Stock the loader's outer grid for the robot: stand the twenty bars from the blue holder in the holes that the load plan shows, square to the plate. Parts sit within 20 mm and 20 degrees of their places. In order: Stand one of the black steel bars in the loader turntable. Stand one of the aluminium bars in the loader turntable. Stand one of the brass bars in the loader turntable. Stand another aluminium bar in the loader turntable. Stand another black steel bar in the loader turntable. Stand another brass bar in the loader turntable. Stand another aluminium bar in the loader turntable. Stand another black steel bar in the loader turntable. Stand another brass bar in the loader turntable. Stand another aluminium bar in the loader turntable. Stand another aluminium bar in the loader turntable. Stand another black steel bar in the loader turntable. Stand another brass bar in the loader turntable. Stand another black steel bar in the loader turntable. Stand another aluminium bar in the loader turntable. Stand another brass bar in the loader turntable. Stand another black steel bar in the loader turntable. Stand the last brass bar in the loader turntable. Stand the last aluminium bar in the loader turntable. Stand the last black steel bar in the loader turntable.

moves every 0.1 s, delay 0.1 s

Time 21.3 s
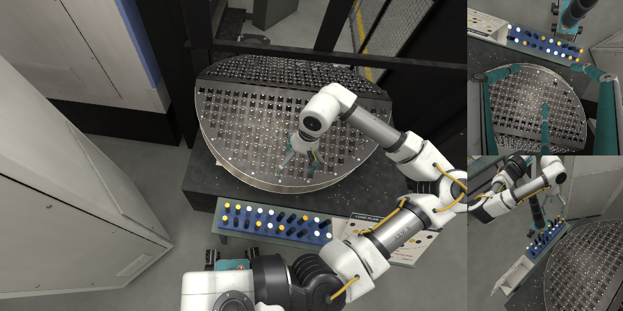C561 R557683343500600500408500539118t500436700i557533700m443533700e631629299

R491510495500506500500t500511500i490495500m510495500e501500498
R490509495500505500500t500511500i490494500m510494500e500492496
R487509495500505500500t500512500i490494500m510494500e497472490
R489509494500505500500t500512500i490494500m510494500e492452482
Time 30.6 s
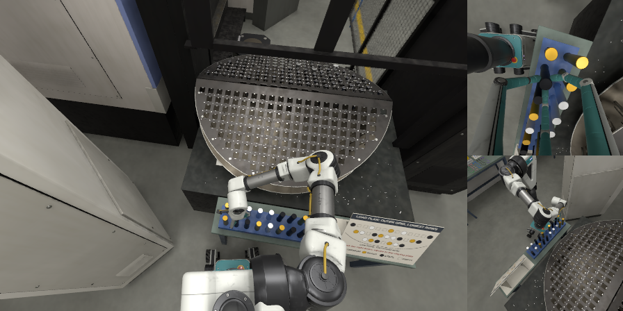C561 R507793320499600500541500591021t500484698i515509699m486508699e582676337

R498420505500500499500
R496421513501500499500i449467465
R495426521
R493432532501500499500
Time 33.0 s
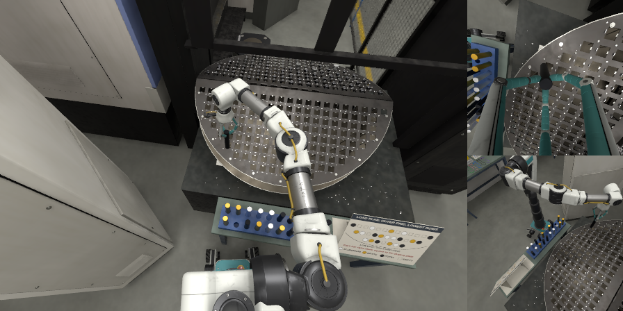C561 R495741418502600506541494591020t500484698i516509699m487509699e549655344

hold
hold
hold
hold
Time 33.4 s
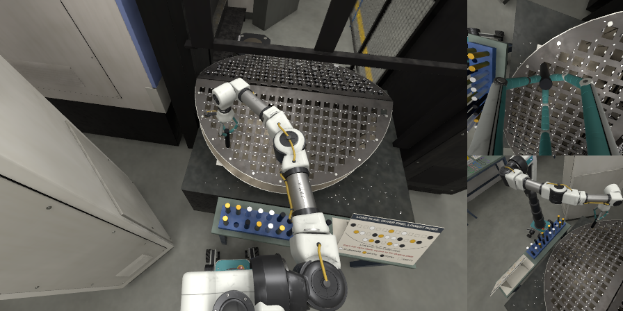C561 R495741419502600507541493591020t500484698i516509699m487509699e549655344

Rt501540482i448467464m549468466
hold
hold
hold
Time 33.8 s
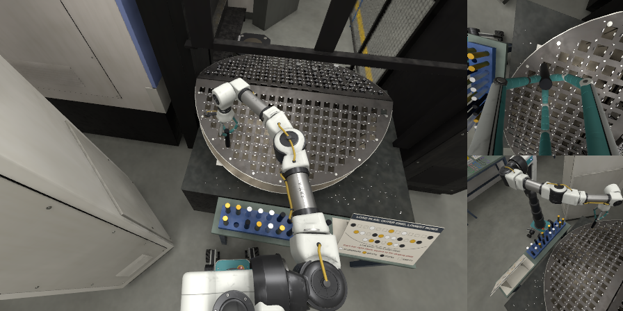C561 R495741419502600507541493591020t500484698i515509699m486508699e549655344

R500498498502500500500
R501501498503500501500
R502503498503500501500
R502503500
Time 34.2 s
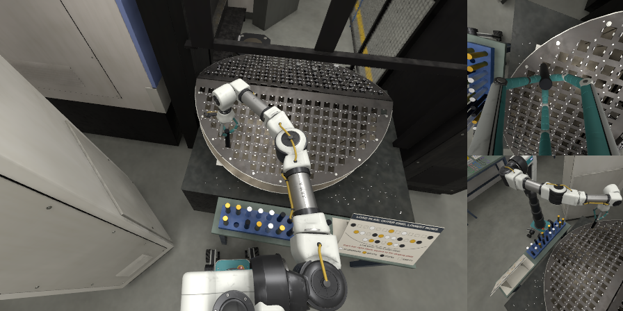C561 R495742420502600509541491591020t500484698i515509699m486508699e550655344

R501502503502500500500
R500500505503500500500
R499504500506500499500
R498511492511500498500
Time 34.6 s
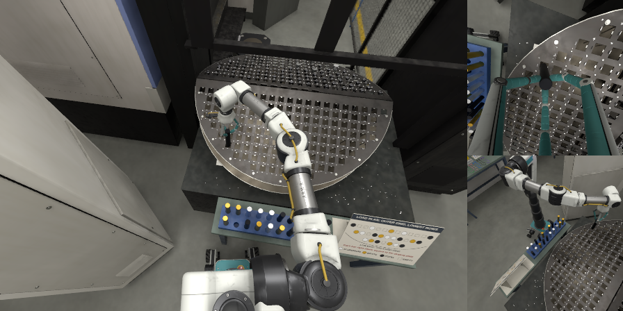C561 R496744421501599511541489590020t500484698i515509699m486508699e551656344

R497524485515500497500
R497536482518500497500
R496548484519500497500
R496554489517500498500
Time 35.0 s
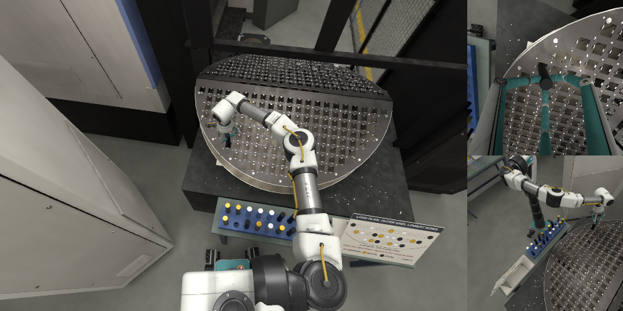C561 R495753419504596526541474587020t500484698i515509699m486508699e557655344

R497552497512500499500i448466463
R499546503
R500535505
R500523504
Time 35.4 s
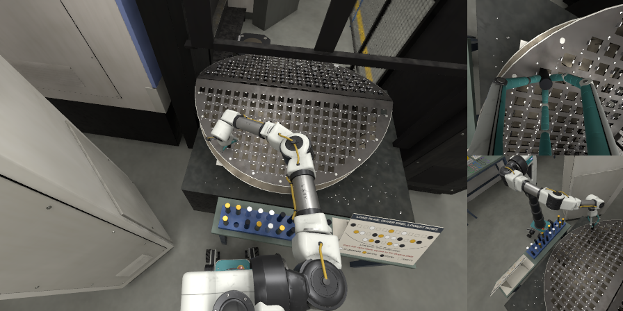C561 R495769419506592538541463584020t500484698i515509699m486508699e556662344

R500512502
hold
Rt501540483
hold
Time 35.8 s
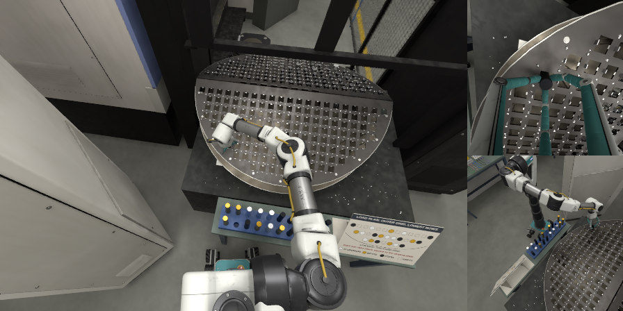C561 R495775420506592538541463583020t500484698i515509699m486508699e554666343

hold
R499500499t500521493i471481486m527483487
Rt500500499i500500501m500500501
Rt500499500i501500500m499500500
R499497498t500499500i501501500m499500500
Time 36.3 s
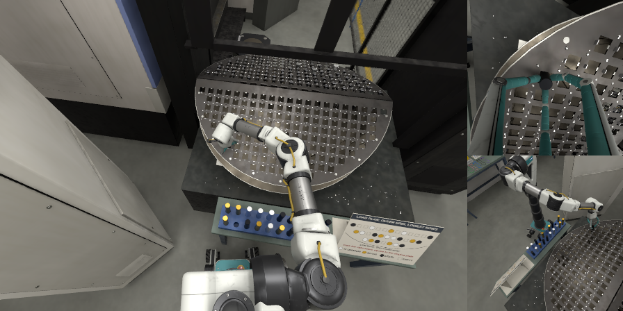C561 R495775421505592538541463583024t500482698i517510700m485509700e554667344

R499484493t500499500i501501499m499500499
R500470486t500498500i501501499m498501499
R506465471498500500500t500491500i507504499m491505499e525469502
R514471457496500500500t500492501m492505500e534470500
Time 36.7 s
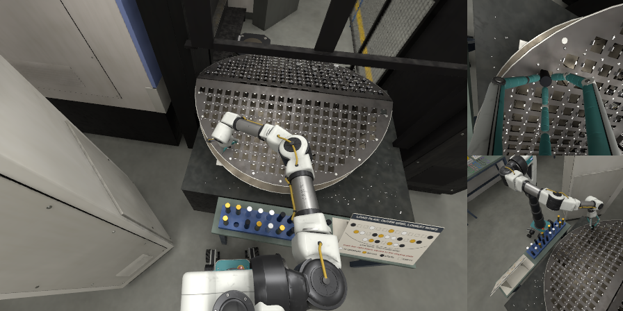C561 R495770419505592539541463583028t500480698i519511699m483510699e556664344

R522486447493500500500i505502500e540477497
R528500443492500501500e542487495
R531510441491500501500
R532515440491500501500
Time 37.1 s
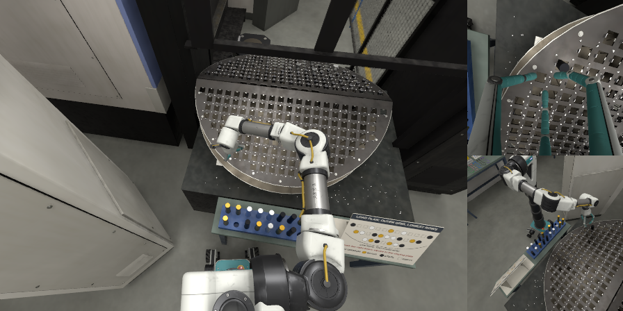C561 R502766403505594533541468586043t500472699i525514699m475514699e567655344

R531516440491500501500
R531517441491500501500
R531517441491500501500
R531518441491500501500
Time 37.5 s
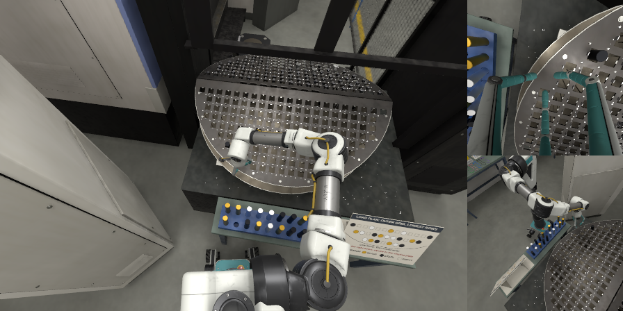C561 R512772384503597525541476588043t500472699i525514699m475514699e580655341

R532518440491500501500
R532518440491500500500e535506485
R531518441491500500500e533504485
R531518441491500501500
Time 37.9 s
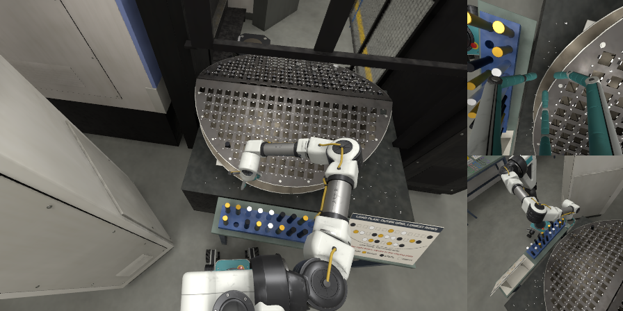C561 R522778365502599516541485590043t500472699i525514699m475514699e591657337

R531519442491500501500
R530521442491500501500
R528524445492500501500
R525526450492500501500e529523478
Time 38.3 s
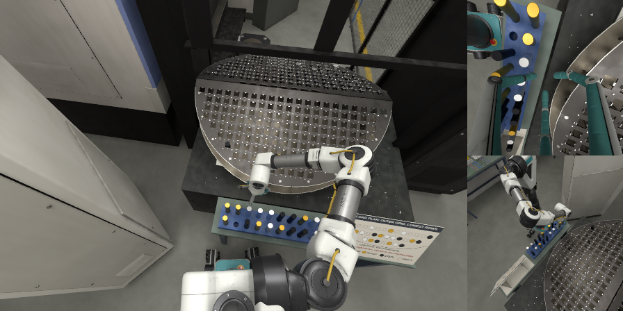C561 R532784346501600506541494591043t500472699i525514699m475514699e601659332

R520525460e524524480
R514520470e518520484
R508513482e510513490
R503506490
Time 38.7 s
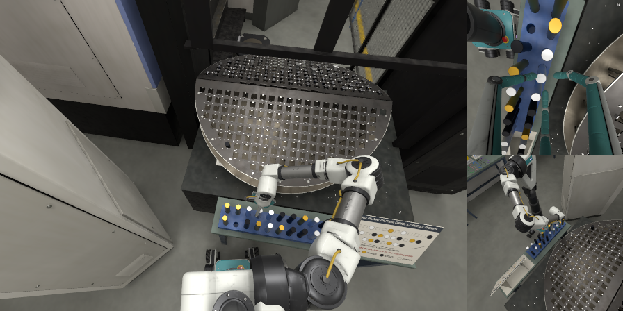C561 R538792334500600501541499591043t500472699i525514699m475514699e608666326

hold
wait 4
R499500500
hold
hold
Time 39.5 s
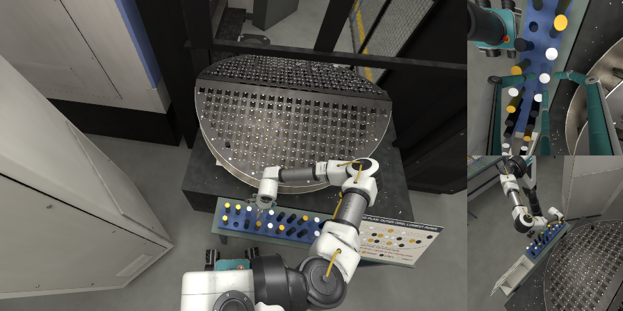C561 R539794333500600500541500591043t500472699i525514699m475514699e609668325

hold
R499508499t500502500i498499500m502499500
R499517499t500504500i496498500m504498500
R499523499t500504500
R499522499t500504500i496498500m504498500
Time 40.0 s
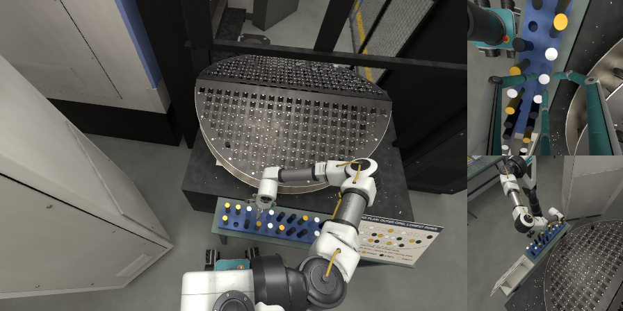C561 R539796333500600500541500591039t500474699i523513699m477513699e608669325

R499515499t500504500i496498500m504498500
Rt500504500i496498500m504498500
Rt500504500i496498500m504498500
Rt500504500i496498500m503498500
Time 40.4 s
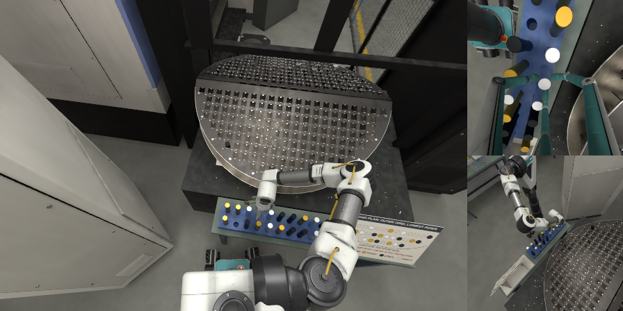C561 R539802333500600500541500591028t500480699i518510699m482511699e607673325

Rt500499500i496498500m504497500
Rt500507498i490494497m510494497
Rt500525490i471483486m530483486
Rt500541481i454474472m546474472
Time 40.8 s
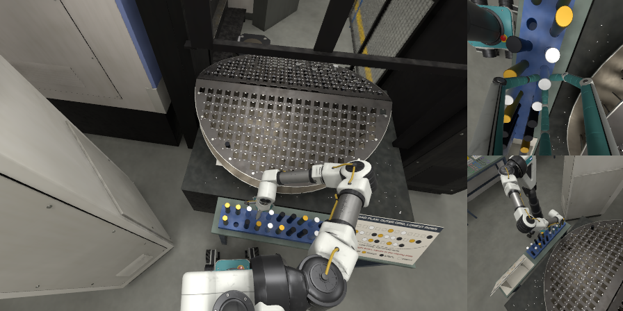C561 R539802333500600500541500591023t500481699i515508699m484509699e607673325

R499496499t500543479i449471467m551471467
R499481499t500540480m550470467
R499462499t500539481i450469467
R499443499t500539482
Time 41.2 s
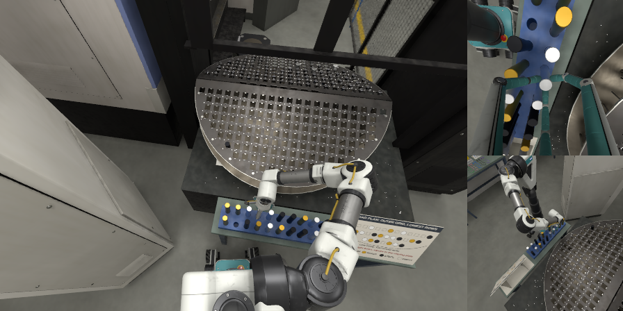C561 R539800333500600500541500591020t500484697i514510699m486509699e607672325

R498432500e519461492
R498428506e517458492
R497429515
R496434527500500499500
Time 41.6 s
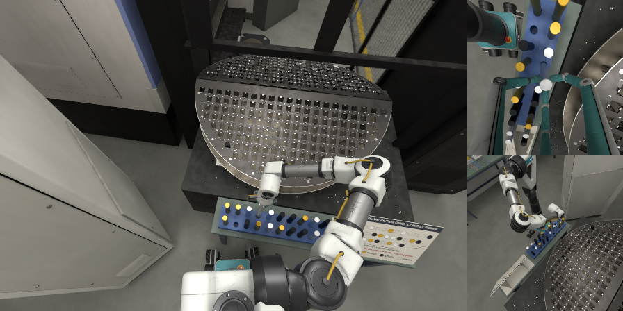C561 R539779334500600501541499591020t500484697i515509699m486509699e612661323

R495440539501501499500
R493448550
R493454556502500499500
R492459561502500500500e489482508
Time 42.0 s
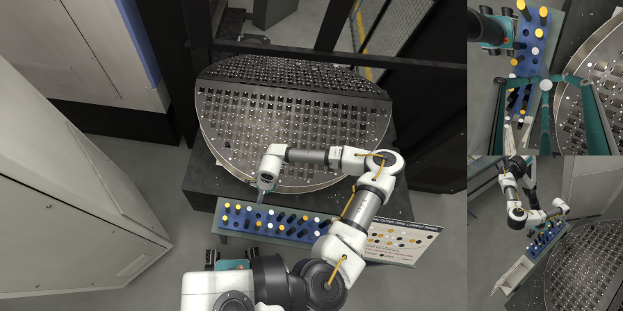C561 R537761347501600502542498591020t500484697i515509699m486509699e614651323

R492463563503500500500e486485510
R492466565503500500500e481487513
R491468566503500500500t500538482i450469466m551471467
R492469566503500500500
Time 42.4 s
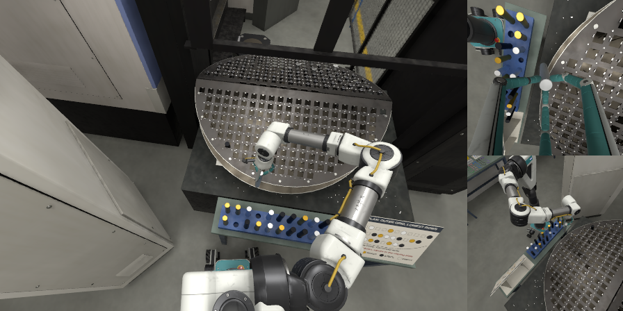C561 R535750367501600504542496591020t500484697i515509699m486509699e609646326

R492469567503500500500
R493472568503500500500
R494477568503500499500
R497486567503500499500
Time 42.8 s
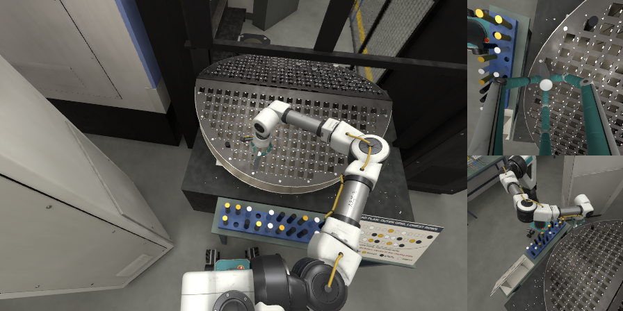C561 R533741389501600506542494591020t500484697i515509699m486510699e601644331

R501495563
R503502552503500500500
R504505539
R503503523
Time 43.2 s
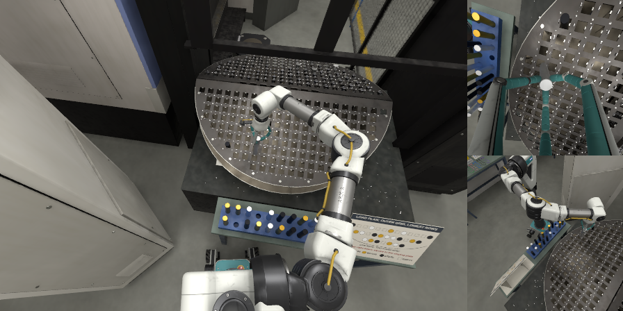C561 R534740408501600508542493591020t500484697i515509699m486510699e591646336

hold
hold
Rt500538483i449469465
hold
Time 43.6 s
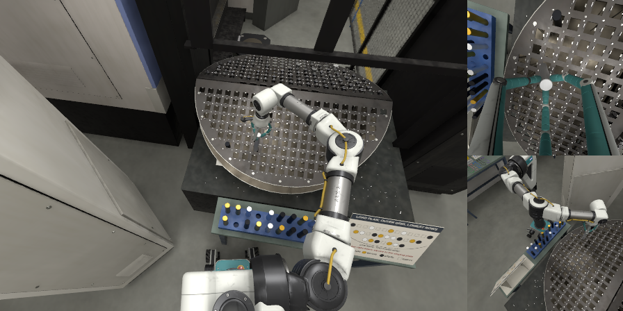C561 R535741413501600509542492591020t500484697i515509699m486510699e588648338

hold
R499504499501500500500e498501501
R500508500502500500500
R500510501
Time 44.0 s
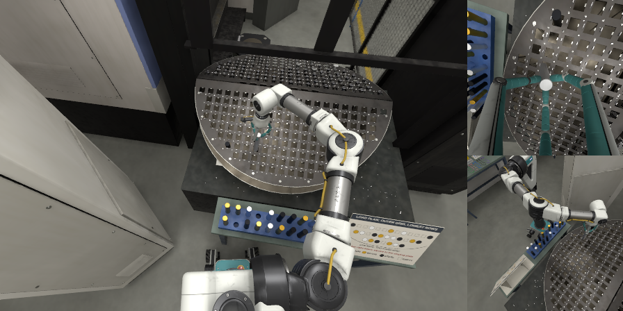C561 R535742413501600509542491590020t500484697i515509699m486510699e588648338

R500508502502500500500
R500505504
R500503505502500499500
R500506500506500499500
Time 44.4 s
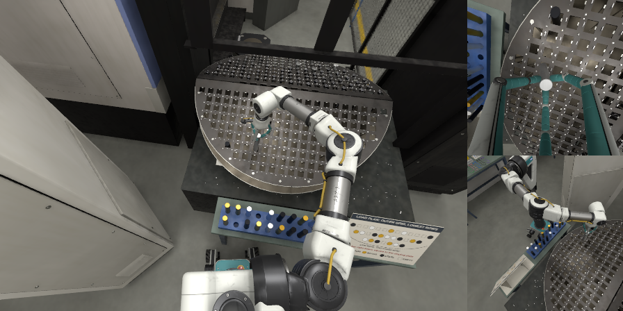C561 R535745414501599511542489590020t500484697i515509699m486510699e587649338

R498513493510500498500t500537484m551470466
R498525487514500497500
R496537484517500497500
R496548487517500498500
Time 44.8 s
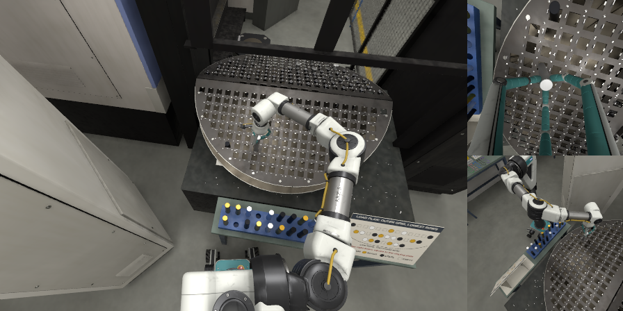C561 R535750414504598521541479589020t500484697i515509699m486509699e589649337

R496555491516500498500
R498553498511500499500
R498547504
R499536506
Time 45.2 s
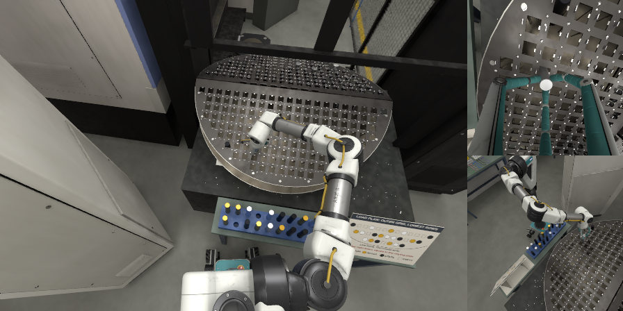C561 R534767413505593536541465584020t500484697i515509699m486509699e590654337

R500525505
R499513503
hold
R501503500
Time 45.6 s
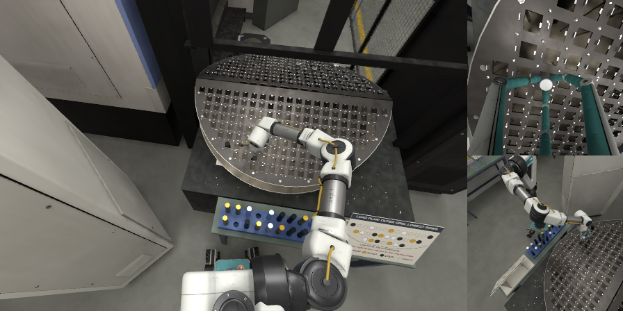C561 R534775415505593537541464584020t500484697i515509699m486509698e588660338

hold
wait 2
R501504500t500519493i471483486m528484487
Rt500501500i500500501m500500501
Rt500499500i501500500m499500500
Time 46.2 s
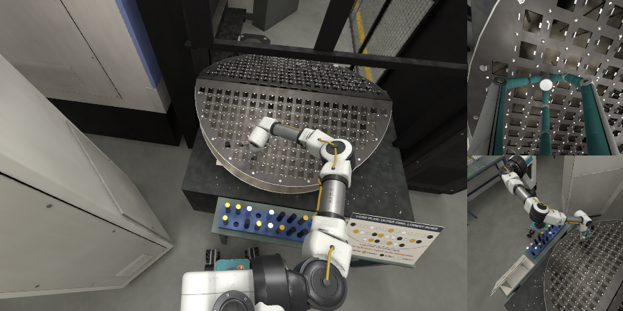C561 R535775416505593537541464584021t500484697i516509699m486510698e588660339

R501501499t500499500i501501500m499501500
R499486494t500498500i501500500m499501500
R497469486t500498500i501501500m499501500
R490464471498500500500t500492501i506504500m493503500e513474496
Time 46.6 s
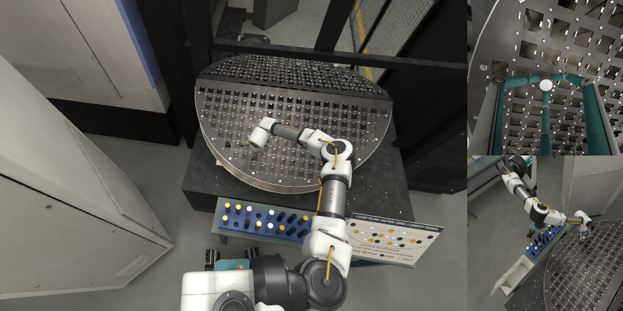C561 R535774414505593537541464584027t500481698i518510700m484511699e588660338

R482470456496500500500t500490501m493503500e509475497
R476486445493500500500t500494502
R472499440492500500500m497501501
R470510438492500501500
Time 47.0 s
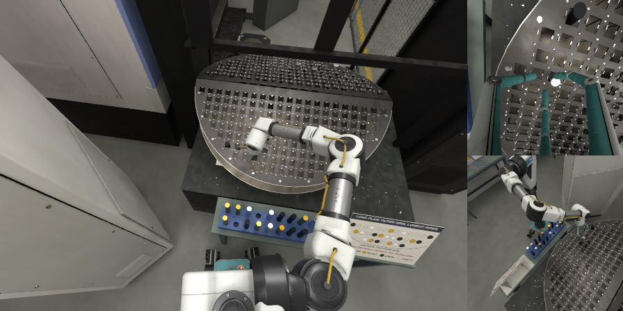C561 R529766401505594533541468585042t500472699i524514700m477514699e591652337

R470514438492500501500m499500500
R469516438491500501500
R469516438491500501500
R469517438491500501500
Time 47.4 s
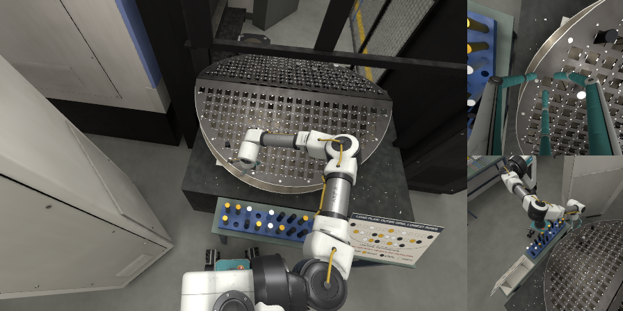C561 R520771382504597525541476588043t500472700i524514700m476514699e589653338

R469517438492500501500e486512505
R470517438492500501500e484514505
R469517438492500501500e481513506
R470517438492500501500
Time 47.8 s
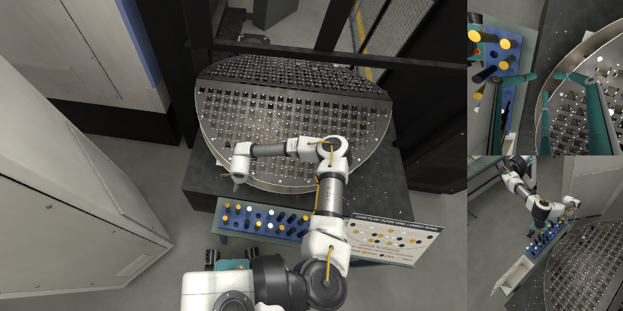C561 R511777362503599517542484590043t500472700i524514700m476514699e584657340

R470517439491500501500
R470519439491499501500
R470521440492500501500
R471524442492500501500
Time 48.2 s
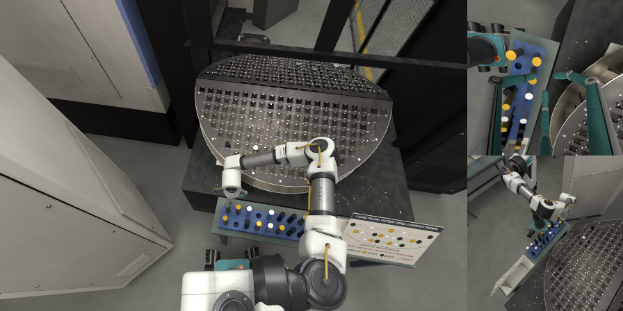C561 R501783342502600507541493591043t500472700i524514700m476514699e576662342

R474525448493500501500
R479524458
R485520469
R491513481499500501500
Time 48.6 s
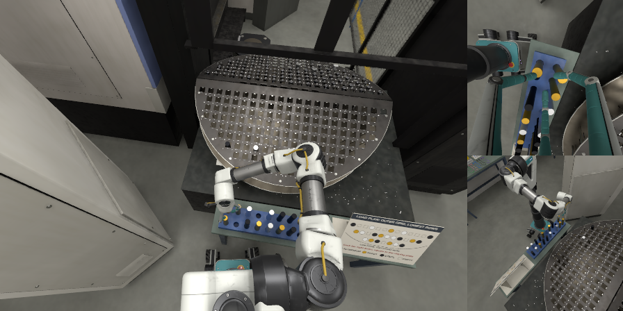C561 R494791326501600501541499591043t500472700i524514700m476514699e568672342

R495507491
hold
R499500498
hold
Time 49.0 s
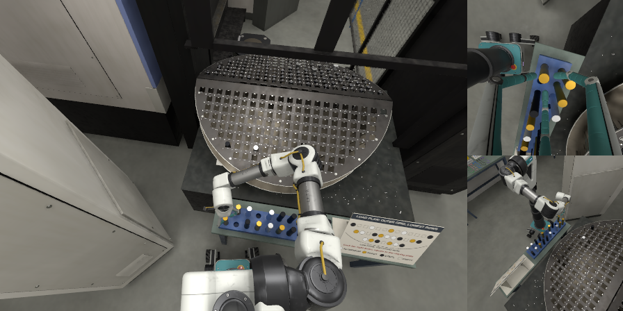C561 R492793323500600500541500591043t500472700i524514700m476514699e566675342

hold
R500508499t500505500i496497500m504498500
R500517499
R500523498t500505500i496497500m504498500
R499522498t500505500i495498500m504498500
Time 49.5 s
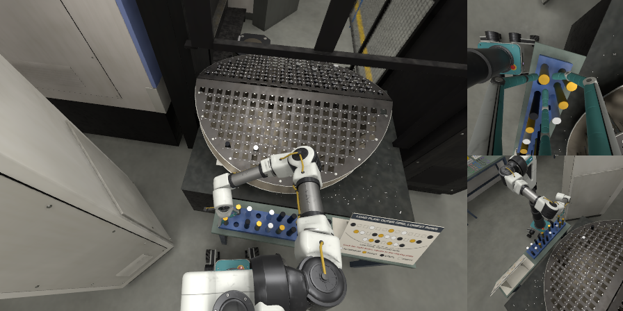C561 R493796323500600500541500591034t500477700i521511700m479512699e566676341

R499515499t500505500i495498500m504498500
R499508499t500501500i495498500m504497500
Ri496497500m503497500
Ri500499500m499500500
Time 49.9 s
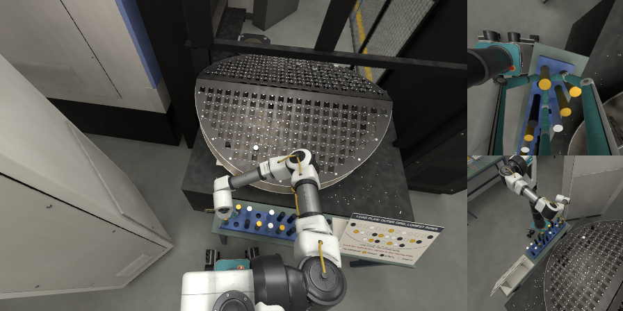C561 R492801323500600500541500591026t500480700i516509700m483510699e565680340

Rt500519494i481489492m518490493
R500500499t500534486i463479481m536480482
Rt500534486i462478480m537478481
Rt500531487i463477479m537476480
R499496499t500531487i461475478m538475479
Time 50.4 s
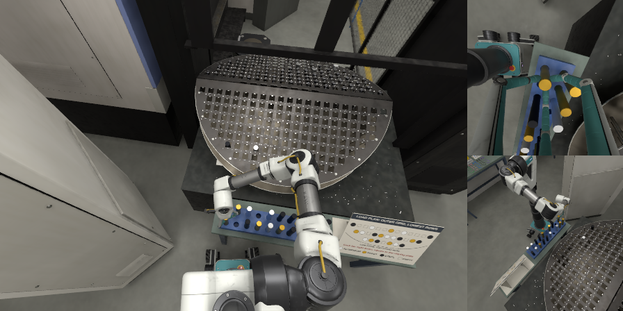C561 R493802323500600500541500591021t500483698i514510699m486510699e565680340

R499480499t500532486i460475477m539474478
R499460499t500533486i459475477m539474477e507472506
R498439500t500537483i455472472m544471473
R499425499t500541480i451469467m549469468
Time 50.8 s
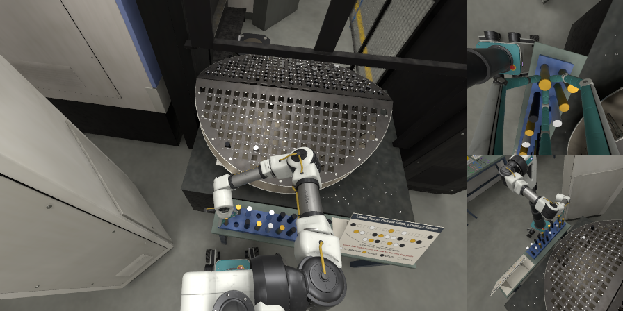C561 R493796322500600500542500591021t500483698i513509699m485510699e566678340

R503421502t500542480i450469467m550468467
R508420506
R517425513501501499500i451468467
R525431521
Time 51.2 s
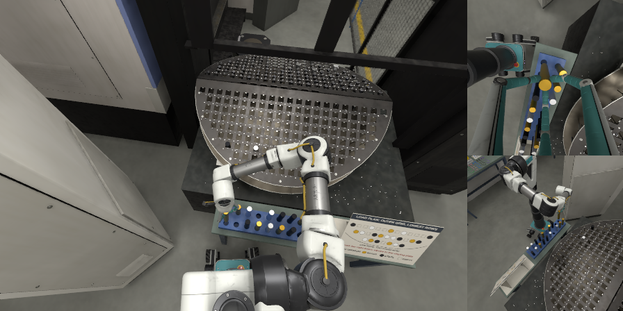C561 R494772324500600500542500591020t500484698i513510699m485509699e571663343

R535441529501501499500
R542451536502501500500e554463481
R549461541
R552469544502501499500
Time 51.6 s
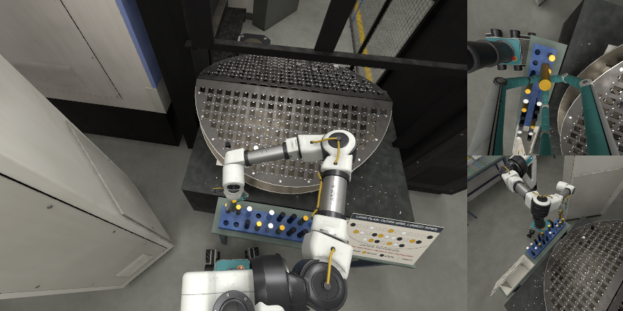C561 R506755334500600502543498590020t500484698i513510699m485509699e585650339

R554475546502502499500
R555480547
R556482547502502499500
R556483547
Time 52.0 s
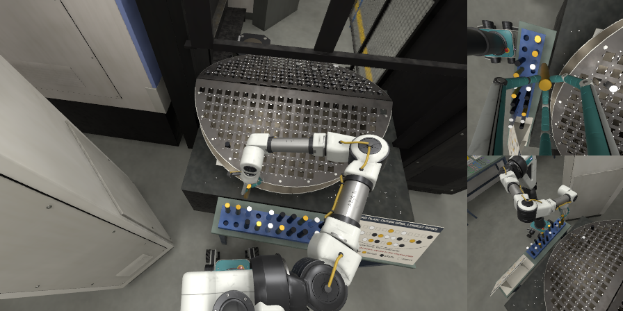C561 R522748349500600504544497590020t500484698i513510699m485509699e601644331

R556483547503501499500e535495473
R556484547e532497474
R556484548503501500500e526497477
R556483548503502500500e523499479
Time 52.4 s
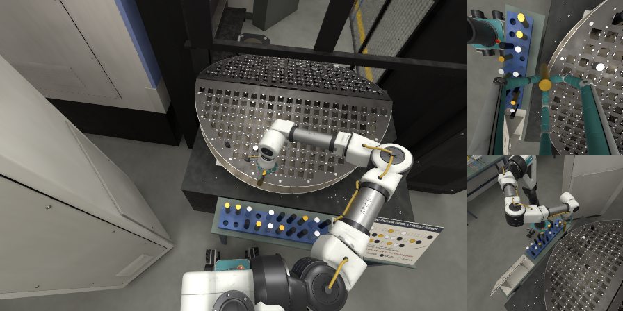C561 R540744364501600506545495589020t500484698i513510699m485509699e613643322

R556483548e519500482
R556483548502502499500t500541481i451467467e515502486
R555485549502501499500e509501491
R551488552503501499500
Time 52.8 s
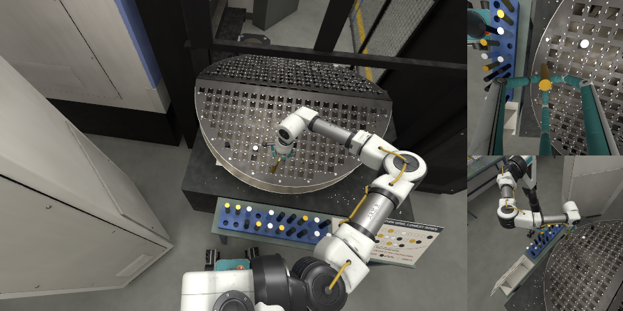C561 R558740380501600507547493588020t500483698i513510699m485509699e619643316

R543495555503501499500
R533500556
R520504549
R511505538
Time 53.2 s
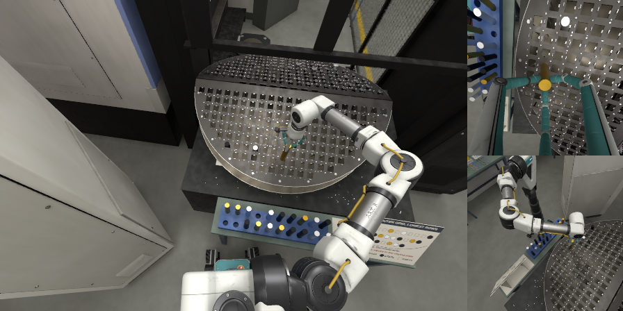C561 R571739398501600509548492588020t500483698i513509699m485509699e618644318

R504502522
R501498510
Ri452466466m550467466
hold
